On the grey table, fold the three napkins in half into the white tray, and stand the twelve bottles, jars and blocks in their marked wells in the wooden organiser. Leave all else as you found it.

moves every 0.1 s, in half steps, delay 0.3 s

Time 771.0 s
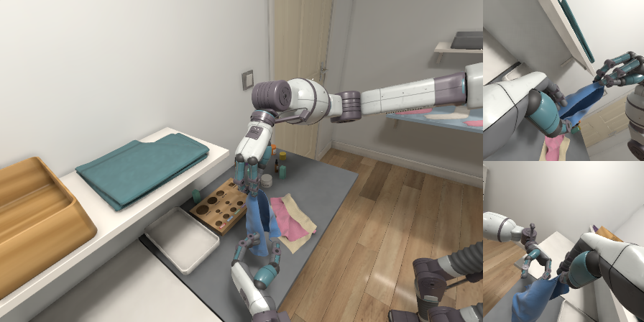C534 R496600363486597478448474418000t519551653i530561655m506560654e594596466 L502635344546504589589500454035t521470653i530415654m506415655e608651251

hold
hold
hold
hold
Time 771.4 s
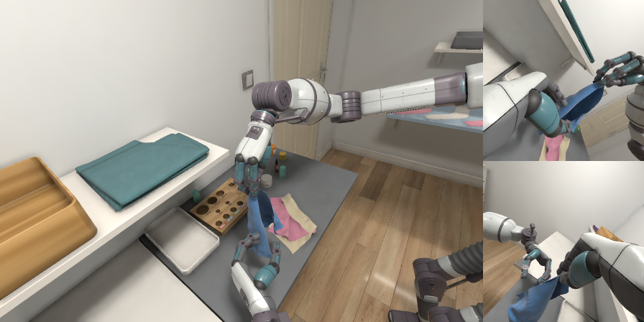C534 R496600363486597478448474418000t519551653i530561655m506560654e594596466 L502635344546504589589500454035t521470653i530415654m506415655e608651251

hold
hold
hold
hold
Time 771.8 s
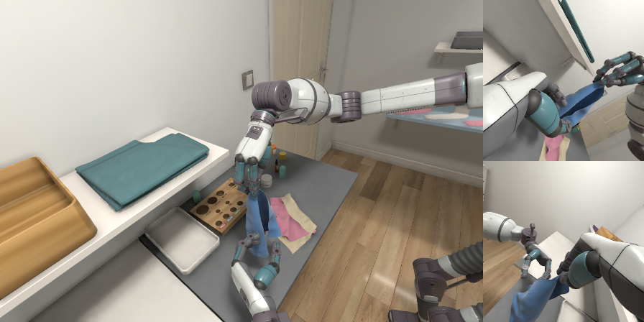C534 R496600363486597478448474418000t519551653i530561655m506560654e594596466 L502635344546504589589500454035t521470653i530415654m506415655e608651251

hold
hold
hold
hold
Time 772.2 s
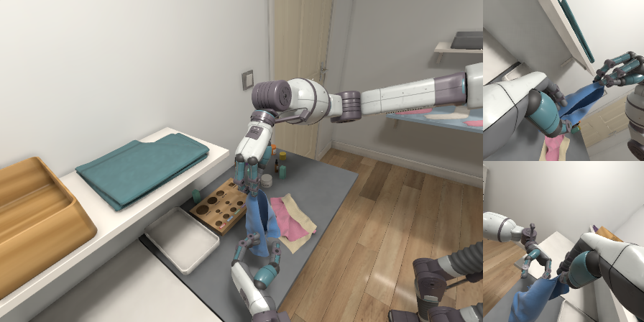C534 R496600363486597478448474418000t519551653i530561655m506560654e594596466 L502635344546504589589500454035t521470653i530415654m506415655e608651251

hold
hold
hold
hold
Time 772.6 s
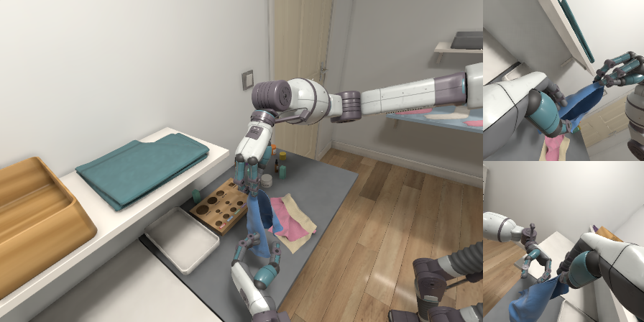C534 R496600363486597478448474418000t519551653i530561655m506560654e594596466 L502635344546504589589500454035t521470653i530415654m506415655e608651251

hold
hold
hold
hold
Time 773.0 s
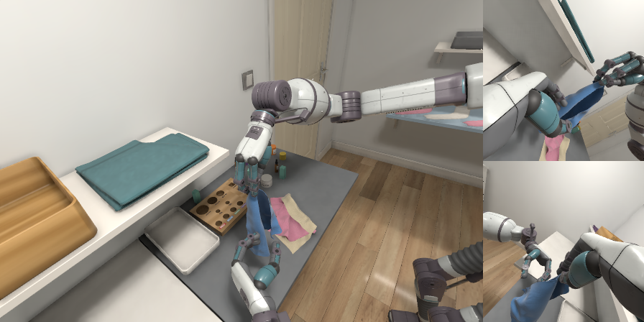C534 R496600363486597478448474418000t519551653i530561655m506560654e594596466 L502635344546504589589500454035t521470653i530415654m506415655e608651251

hold
hold
hold
hold
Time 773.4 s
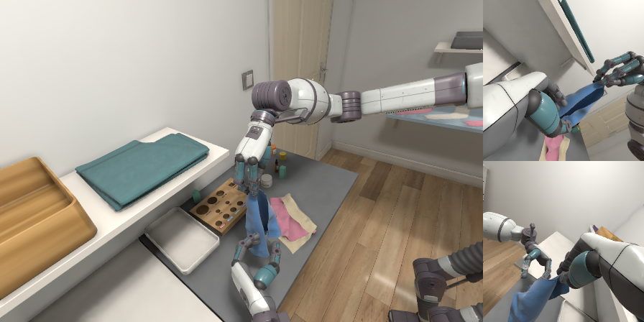C534 R496600363486597478448474418000t519551653i530561655m506560654e594596466 L502635344546504589589500454035t521470653i530415654m506415655e608651251

hold
hold
hold
hold
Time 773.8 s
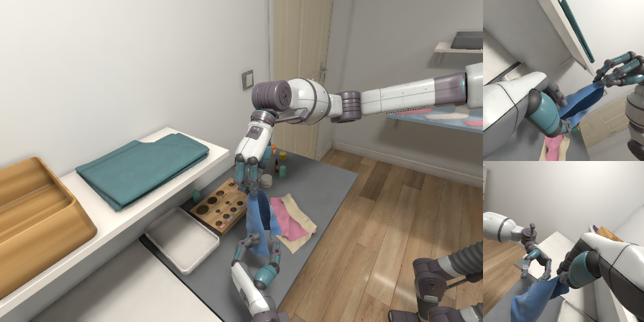C534 R496600363486597478448474418000t519551653i530561655m506560654e594596466 L502635344546504589589500454035t521470653i530415654m506415655e608651251

hold
hold
hold
hold
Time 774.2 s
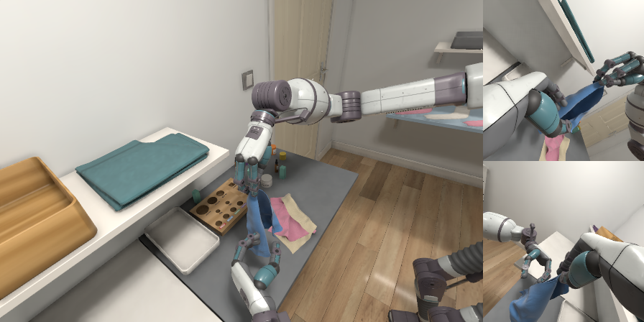C534 R496600363486597478448474418000t519551653i530561655m506560654e594596466 L502635344546504589589500454035t521470653i530415654m506415655e608651251

hold
hold
hold
hold
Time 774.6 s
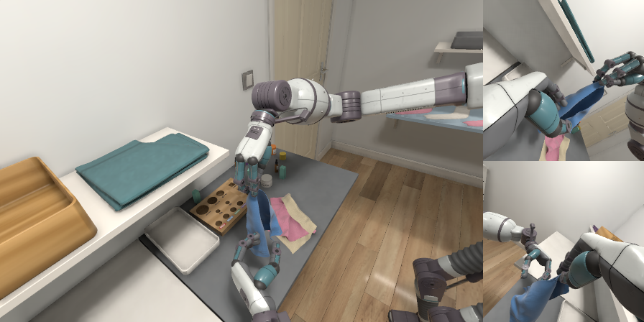C534 R496600363486597478448474418000t519551653i530561655m506560654e594596466 L502635344546504589589500454035t521470653i530415654m506415655e608651251

hold
hold
hold
hold
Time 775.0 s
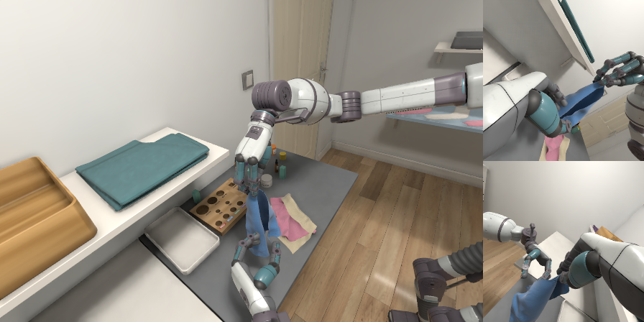C534 R496600363486597478448474418000t519551653i530561655m506560654e594596466 L502635344546504589589500454035t521470653i530415654m506415655e608651251

hold
hold
hold
hold
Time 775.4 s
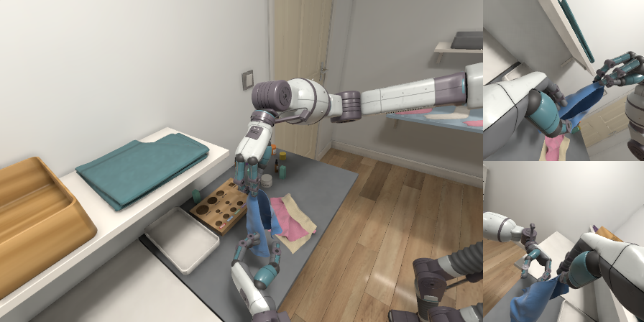C534 R496600363486597478448474418000t519551653i530561655m506560654e594596466 L502635344546504589589500454035t521470653i530415654m506415655e608651251

L504500502
L509500506
L512500509502500499500
L514498510
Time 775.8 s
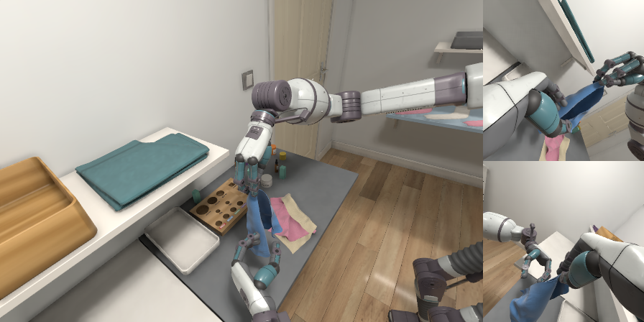C534 R496600363486597478448474418000t519551653i530561655m506560654e594596466 L502635344546504589589500454035t521470653i530415654m506415655e608651251

L516498511
L517498513
L517502513
L519500512
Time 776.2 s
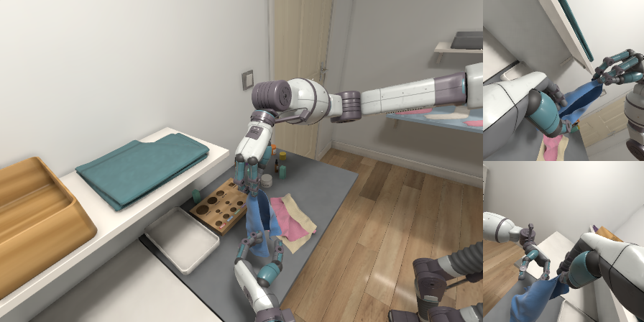C534 R496600363486597478448474418000t519551653i530561655m506560654e594596466 L504635346546503589589500454035t521470653i530415654m506415655e610652251

L518500510
L518500510501498502500
L518500510
L520500509502500499500
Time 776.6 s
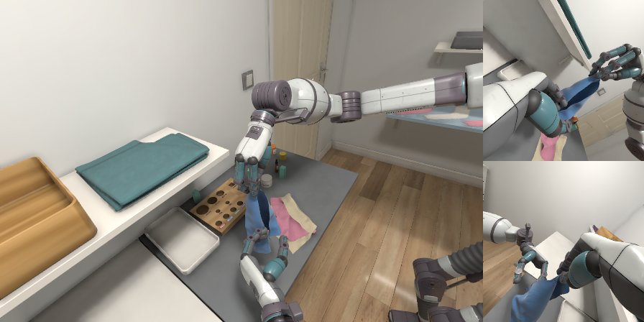C534 R496600363486597478448474418000t519551653i530561655m506560654e594596466 L508635349546503589589500454035t521470653i530415654m506415655e613653250

L519498507
L518500506
L514500503e508498490
L511500503
